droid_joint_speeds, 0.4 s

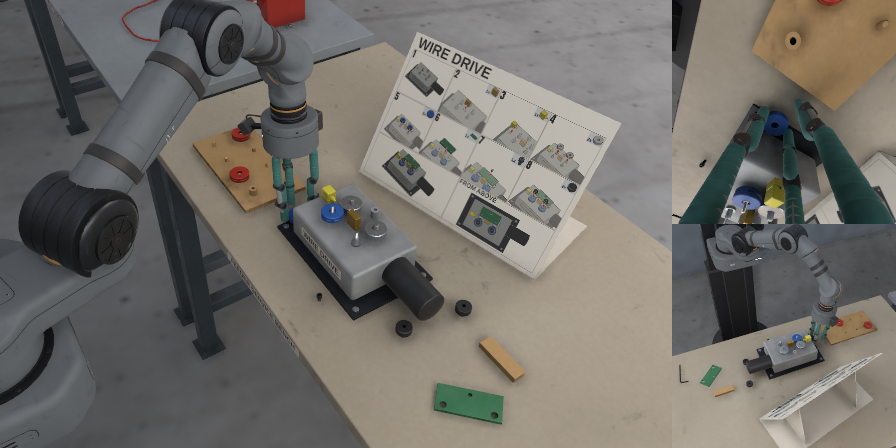R joints -15 -14 58 76 -22 59 30, 604 226 21, -2 -11 -99, 22 97 -11, 46. Torso joints 801. Base. Camera 161 -584 877, 39 60 -70, 84 -54 2

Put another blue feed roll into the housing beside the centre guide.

[-0.04, 0.02, -0.29, -0.09, -0.11, 0.46, -0.19, 0.71, 0.000, 0.000, 0.000, 0.000]
